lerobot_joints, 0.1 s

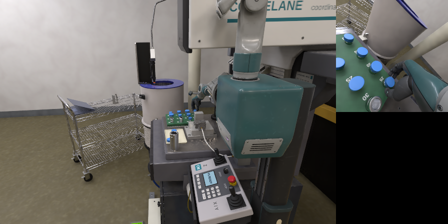R joints -35 58 79 36 52 -53 -12, 40 -883 65, 0 0 -100, 30 -96 0, 35, tips 15 21 125, 24 72 126, 6 72 125, -10 41 62, -22 40 56. Torso joints 789. Base. Camera 293 559 610, -2 -93 -36, -100 3 -3
{"j1.pos": -35.5, "j2.pos": 58.0, "j3.pos": 78.6, "j4.pos": 36.3, "j5.pos": 51.8, "j6.pos": -52.6, "j7.pos": -12.0, "grip.pos": 37, "thumb_x.pos": 15.1, "thumb_y.pos": 21.5, "thumb_z.pos": 124.5, "index_x.pos": 24.0, "index_y.pos": 71.9, "index_z.pos": 125.6, "middle_x.pos": 6.0, "middle_y.pos": 71.7, "middle_z.pos": 125.0, "ring_x.pos": -9.7, "ring_y.pos": 40.7, "ring_z.pos": 62.4, "little_x.pos": -21.8, "little_y.pos": 39.9, "little_z.pos": 56.3, "t1.pos": 788.9, "forward.pos": 0.0, "left.pos": 0.0, "turn_left.pos": 0.0}

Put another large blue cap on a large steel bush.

{"j1.pos": -37.7, "j2.pos": 56.5, "j3.pos": 79.8, "j4.pos": 41.8, "j5.pos": 50.8, "j6.pos": -55.2, "j7.pos": -8.6, "grip.pos": 37, "thumb_x.pos": 14.5, "thumb_y.pos": 21.5, "thumb_z.pos": 124.5, "index_x.pos": 24.0, "index_y.pos": 71.8, "index_z.pos": 125.6, "middle_x.pos": 6.0, "middle_y.pos": 71.8, "middle_z.pos": 124.9, "ring_x.pos": -9.8, "ring_y.pos": 40.7, "ring_z.pos": 65.0, "little_x.pos": -21.3, "little_y.pos": 39.4, "little_z.pos": 57.7, "t1.pos": 788.9, "forward.pos": 0.0, "left.pos": 0.0, "turn_left.pos": 0.0}
